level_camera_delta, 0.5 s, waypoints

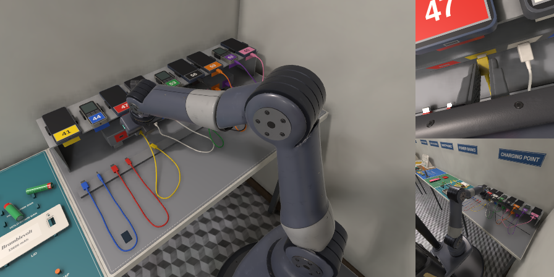R -227 541 550, -33 86 40, 77 0 64, 15. Base. Camera 597, -2 73 68, 100 2 0

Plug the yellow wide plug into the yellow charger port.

R498500503500500502485 B500500500
